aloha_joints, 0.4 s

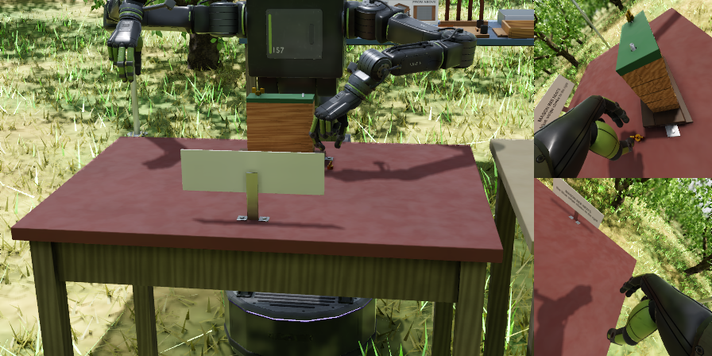R joints 100 87 -78 119 81 -77 32, 423 -382 222, 0 0 -100, 100 1 0, 69, tips 15 5 124, 23 89 126, 6 89 125, -10 40 66, -21 39 60. L joints 77 50 -82 100 96 -54 -22, 488 138 66, -1 -2 -100, -40 92 -2, 27, tips 15 -26 124, 24 -68 125, 6 -68 125, -10 -40 66, -21 -39 60. Torso joints 353. Base. Camera 2342 302 616, -93 -16 -32, -16 99 -2
[1.342, 0.879, -1.426, 1.737, 1.676, -0.943, -0.389, 0.28, 0.015, -0.026, 0.124, 0.024, -0.068, 0.125, 0.006, -0.068, 0.125, -0.010, -0.040, 0.066, -0.021, -0.039, 0.060, 1.739, 1.518, -1.366, 2.074, 1.418, -1.336, 0.564, 0.72, 0.015, 0.005, 0.124, 0.023, 0.089, 0.126, 0.006, 0.089, 0.125, -0.010, 0.040, 0.066, -0.021, 0.039, 0.060, 0.353, 0.000, 0.000, 0.000]

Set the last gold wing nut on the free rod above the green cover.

[1.318, 0.877, -1.425, 1.718, 1.691, -0.940, -0.446, 0.28, 0.015, -0.026, 0.124, 0.024, -0.068, 0.125, 0.006, -0.068, 0.125, -0.010, -0.040, 0.066, -0.021, -0.039, 0.059, 1.739, 1.518, -1.366, 2.074, 1.418, -1.336, 0.564, 0.72, 0.015, 0.005, 0.124, 0.023, 0.089, 0.126, 0.006, 0.089, 0.125, -0.010, 0.040, 0.065, -0.021, 0.039, 0.060, 0.354, 0.000, 0.000, 0.000]
